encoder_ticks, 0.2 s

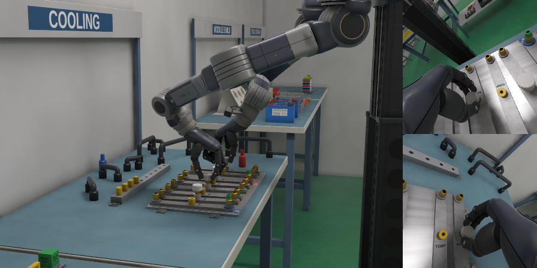R joints 37 49 -116 109 13 -106 125, 367 -128 56, 0 0 -100, 74 -68 0, 20, tips 14 29 124, 24 63 125, 6 64 125, -10 42 56, -22 42 51. L joints 13 70 -103 55 106 -96 -138, 421 96 57, -1 0 -100, 100 -1 -1, 20, tips 17 -29 124, 24 -63 126, 6 -65 125, -10 -43 55, -22 -42 50. Torso joints 670. Base. Camera 379 1584 440, 4 -98 -18, -100 -4 0
2463,2610,724,3287,2200,843,3469,20,14,29,124,24,63,125,6,64,125,-10,42,56,-22,42,51,2197,2845,879,2674,3249,956,477,20,17,-29,124,24,-63,126,6,-65,125,-10,-43,55,-22,-42,50,670,0,0,2048

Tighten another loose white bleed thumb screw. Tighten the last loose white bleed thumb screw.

2472,2622,707,3296,2191,862,3457,23,14,28,124,24,66,125,6,67,125,-10,41,57,-22,42,51,2212,2842,883,2690,3250,968,505,23,17,-27,124,24,-65,126,6,-68,125,-11,-42,56,-22,-42,50,670,0,0,2048
